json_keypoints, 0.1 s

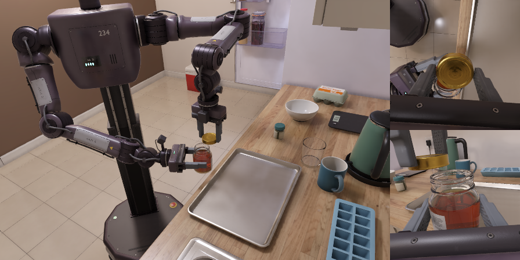R 413 307 85, 31 95 -1, 95 -31 0, 69. L 389 338 159, 1 0 -100, 71 70 0, 59. Camera 1154 148 684, -83 15 -53, 22 97 -7
{"right": {"points": [376.2, 192.6, 85.7, 370.7, 320.4, 85.0, 455.2, 293.2, 84.8]}, "left": {"points": [388.4, 337.8, 278.6, 417.1, 365.6, 158.8, 361.0, 310.0, 158.5]}}

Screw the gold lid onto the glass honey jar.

{"right": {"points": [375.5, 192.2, 86.4, 374.9, 318.5, 86.0, 449.8, 294.3, 85.9]}, "left": {"points": [406.4, 306.4, 290.8, 423.4, 336.2, 170.9, 390.0, 276.6, 170.8]}}
